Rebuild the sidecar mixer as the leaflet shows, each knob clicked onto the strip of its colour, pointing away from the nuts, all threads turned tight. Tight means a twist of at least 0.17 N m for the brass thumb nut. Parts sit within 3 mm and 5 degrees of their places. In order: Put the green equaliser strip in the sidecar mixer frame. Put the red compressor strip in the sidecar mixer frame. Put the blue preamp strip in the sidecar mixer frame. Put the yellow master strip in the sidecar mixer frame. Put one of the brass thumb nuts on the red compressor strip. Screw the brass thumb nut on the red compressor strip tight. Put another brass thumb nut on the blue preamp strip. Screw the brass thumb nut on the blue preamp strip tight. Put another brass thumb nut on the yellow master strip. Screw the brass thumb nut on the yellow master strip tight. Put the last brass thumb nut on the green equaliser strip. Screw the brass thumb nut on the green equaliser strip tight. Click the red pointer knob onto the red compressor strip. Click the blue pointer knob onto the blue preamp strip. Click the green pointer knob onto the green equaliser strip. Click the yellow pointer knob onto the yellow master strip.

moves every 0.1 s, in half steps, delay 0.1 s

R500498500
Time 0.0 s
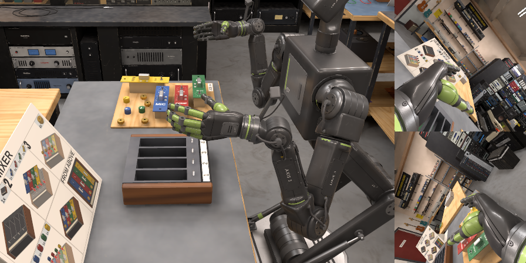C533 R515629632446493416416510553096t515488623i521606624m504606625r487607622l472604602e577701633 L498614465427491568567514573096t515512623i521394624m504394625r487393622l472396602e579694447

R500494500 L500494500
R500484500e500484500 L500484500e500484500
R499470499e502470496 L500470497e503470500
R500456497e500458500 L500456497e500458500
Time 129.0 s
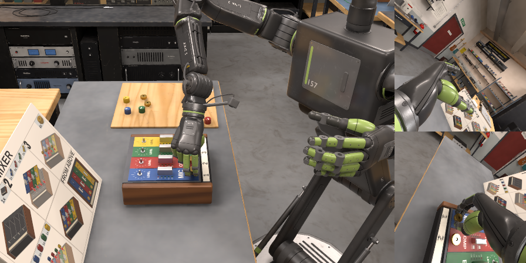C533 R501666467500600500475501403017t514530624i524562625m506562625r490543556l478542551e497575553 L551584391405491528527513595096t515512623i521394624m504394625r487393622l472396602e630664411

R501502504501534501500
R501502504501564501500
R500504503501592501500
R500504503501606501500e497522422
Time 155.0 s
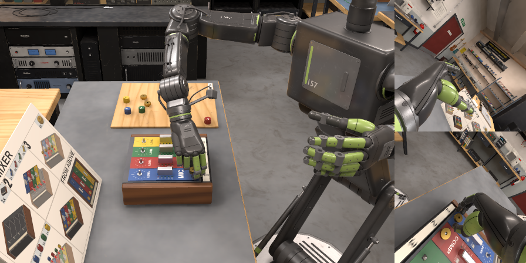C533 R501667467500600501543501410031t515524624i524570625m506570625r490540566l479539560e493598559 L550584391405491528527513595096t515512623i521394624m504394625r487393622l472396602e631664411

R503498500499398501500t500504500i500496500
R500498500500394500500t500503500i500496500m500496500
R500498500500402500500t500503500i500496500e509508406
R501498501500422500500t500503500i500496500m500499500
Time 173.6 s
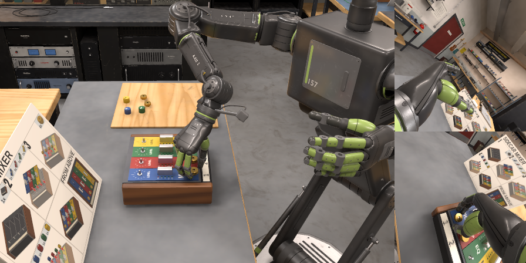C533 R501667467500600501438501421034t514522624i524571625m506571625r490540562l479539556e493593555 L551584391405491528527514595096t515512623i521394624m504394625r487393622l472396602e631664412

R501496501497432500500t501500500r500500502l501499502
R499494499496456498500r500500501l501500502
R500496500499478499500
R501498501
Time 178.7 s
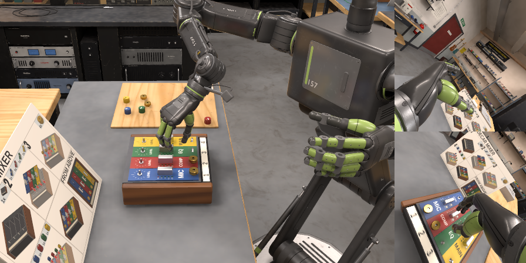C533 R486655485490599502422494438037t515521624i524573625m506573625r490540566l479539560e496590570 L551584391405491528527514595096t515512623i521394624m504394625r487393622l472396602e631664411

R440494597508458515500
R442496600511458515500
R447496602512458516500
R449498602512460516500
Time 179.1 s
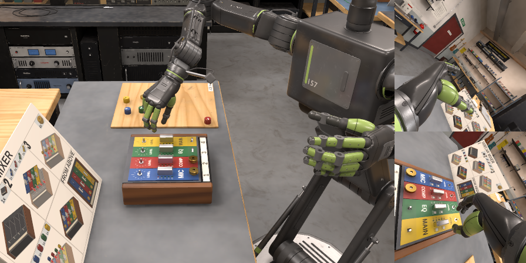C533 R472654507478597504446491416037t515521624i524573625m506573625r490540566l479539560e509594597 L550584392405491528527513595096t515512623i521394624m504394625r487393622l472396602e631664411

R454498601513460515500
R457498601516460515500
R459498604516460515500
R463500606519460515500
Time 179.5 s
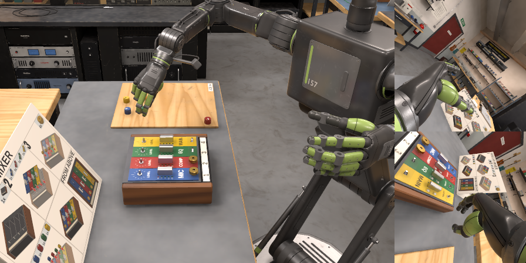C533 R461654530466594506474496404037t515521624i524573625m506573625r490540566l479539560e522601612 L550584392405491528527513595096t515512623i521394624m504394625r487393622l472396602e631664411

R466500609519460515500e539526522
R469498612522460515500
R472498612522460515500
R479500597522466512500
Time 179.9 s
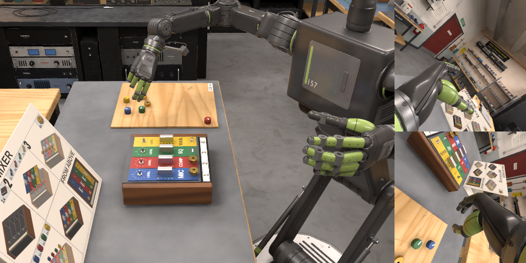C533 R452654558453588507506512401037t515521624i524573625m506573625r490540566l479539560e533607619 L550584392405491528527514595096t515512623i521394624m504394625r487393622l472396602e631664411

R486500577518474511500
R494498544511484506500
R499496514
hold
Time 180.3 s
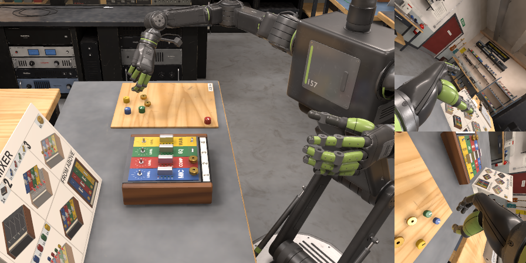C533 R450655569448585508518520404037t515521624i524573625m506573625r490540566l479539560e535608620 L550584392405491528527514595096t515512623i521394624m504394625r487393622l472396602e631664411

hold
hold
R503498500
B498498500
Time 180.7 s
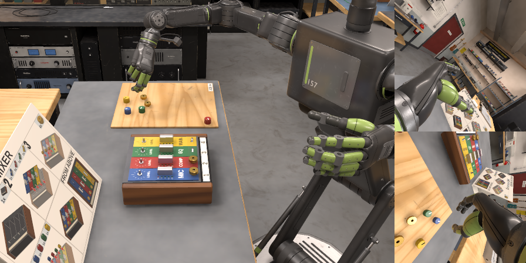C533 R450654569448585508518520404037t515521624i524573625m506573625r490540566l479539560e534608620 L550584392404491528527513595096t515512623i521394624m504394625r487393622l472396602e631664411

B492489499
B484476498
B476465497
B472459496
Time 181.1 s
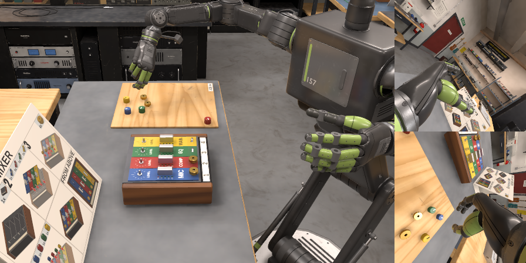C533 R450654576448585509518521404037t515521624i524573625m506573625r490540566l479539560e535608626 L550585398405490529527513595096t515512623i521394624m504394625r487393622l472396602e631664417

B472460496
B476466497
B484478498
hold
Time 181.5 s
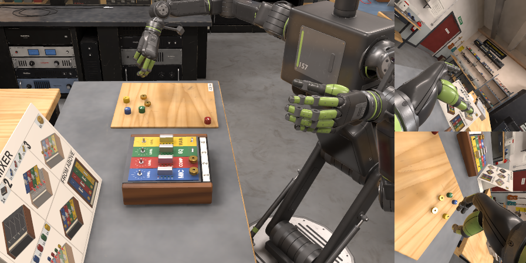C533 R451655601448585508517520403037t515521624i524573625m506573625r490540566l479539560e537608648 L549583423405491530528514595096t515512623i521394624m504394625r487393622l472396602e630664437

hold
hold
hold
hold
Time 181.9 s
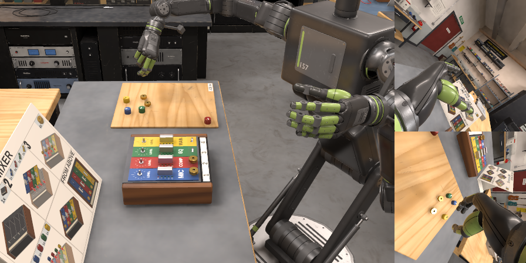C533 R452654598448585509517521404037t515521624i524573625m506573625r490540566l479539560e537608650 L550585419405491529528513595096t515512623i521394624m504394625r487393622l472396602e630664440

hold
hold
hold
hold
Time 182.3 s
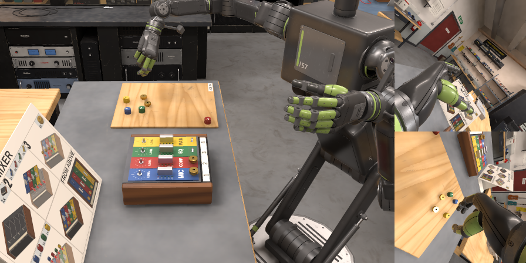C533 R451655601448585509517520404037t515521624i524573625m506573625r490540566l479539560e537608650 L549584422405491530528514595096t515512623i521394624m504394625r487393622l472396602e630664440

hold
R500504503499500496500
R498510507496500487500
R495518507495500467500
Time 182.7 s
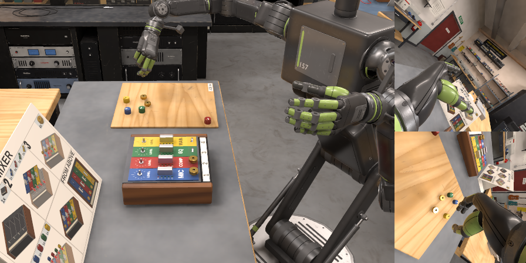C533 R451655600450586508517519403037t515521624i524573625m506573625r490540566l479539560e536607650 L549584422405491530528513595096t515512623i521394624m504394625r487393622l472396602e630664440

R493524504493500450500
R490532501492500443500
R490538501491500446500
R494542500493500463500e432496437
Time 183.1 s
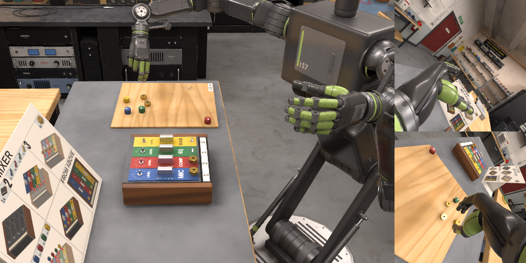C533 R450664601490599502523504403037t515521624i524573625m506573625r490540566l479539560e518599637 L549584422405491530528513595096t515512623i521394624m504394625r487393622l472396602e630664440

R500542500497502479500e461516457 Le499502499
R504526502
hold
R503496500500500500500
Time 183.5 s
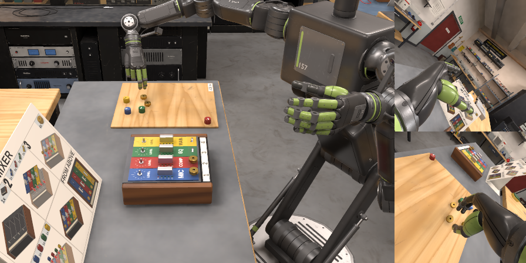C533 R451670601500600500522500402037t515521624i524573625m506573625r490540566l479539560e513601631 L549584422405491530528514595096t515512623i521394624m504394625r487393622l472396602e630664440

hold
hold
hold
hold
